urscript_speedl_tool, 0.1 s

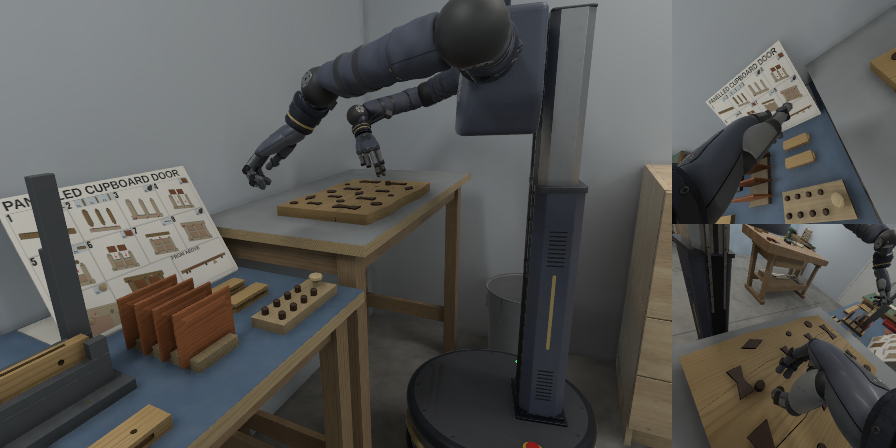R 133 217 1385, 24 97 -5, 1 -5 -100, 22, tips 15 28 124, 24 66 126, 7 65 125, -10 41 66, -22 39 59. L -122 160 864, 0 100 0, 95 0 -30, 0, tips 64 -96 80, 23 -81 105, 5 -84 111, -13 -78 106, -32 -69 91. Base. Camera 1133, -1 27 96, 100 5 0

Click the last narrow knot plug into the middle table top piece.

speedl(in_tool([0.037, -0.013, 0.004, 0.19, 0.67, -0.08]), a=5) # right
rq_move(197) # right
set_thumb([0.000, 0.000, 0.000]) # right
set_index([0.000, 0.000, 0.000]) # right
set_middle([0.000, 0.000, 0.000]) # right
set_ring([0.000, 0.000, 0.000]) # right
set_little([0.000, 0.000, 0.000]) # right
speedl(in_tool([0.000, 0.000, 0.000, 0.00, 0.00, 0.00]), a=5) # left
rq_move(255) # left
set_thumb([0.000, 0.000, 0.000]) # left
set_index([0.000, 0.000, 0.000]) # left
set_middle([0.000, 0.000, 0.000]) # left
set_ring([0.000, 0.000, 0.000]) # left
set_little([0.000, 0.000, 0.000]) # left
set_base([0.000, 0.000, 0.00])
